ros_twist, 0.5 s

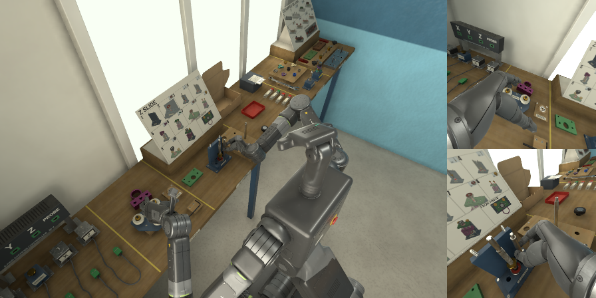R 515 -146 96, 68 39 -62, 50 -86 0, 2, tips 15 35 124, 16 58 126, 7 45 62, -10 43 56, -22 42 51. L 441 302 214, 49 -59 -64, -77 -64 0, 96, tips 15 12 123, 21 -106 124, 4 -106 125, -13 -107 122, -28 -104 102. Base. Camera -135 552 1145, 46 -48 -74, -74 -67 -2

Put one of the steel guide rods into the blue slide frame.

right_twist: {linear: {x: -0.001, y: 0.000, z: 0.000}, angular: {x: 0.00, y: 0.00, z: 0.00}}
right_gripper: {position: 0.007}
right_thumb: {thumb_x: 0.001, thumb_y: -0.014, thumb_z: 0.003}
right_index: {index_x: -0.002, index_y: 0.019, index_z: 0.003}
right_middle: {middle_x: 0.000, middle_y: 0.000, middle_z: 0.002}
right_ring: {ring_x: 0.000, ring_y: 0.000, ring_z: 0.000}
right_little: {little_x: 0.000, little_y: 0.000, little_z: 0.000}
left_twist: {linear: {x: -0.001, y: 0.000, z: 0.000}, angular: {x: 0.00, y: 0.00, z: 0.00}}
left_gripper: {position: 0.096}
left_thumb: {thumb_x: 0.000, thumb_y: 0.000, thumb_z: 0.000}
left_index: {index_x: 0.000, index_y: 0.000, index_z: 0.000}
left_middle: {middle_x: 0.000, middle_y: 0.000, middle_z: 0.000}
left_ring: {ring_x: 0.000, ring_y: 0.000, ring_z: 0.000}
left_little: {little_x: 0.000, little_y: 0.000, little_z: 0.000}
cmd_vel: {linear: {x: 0.000, y: 0.000}, angular: {z: 0.000}}
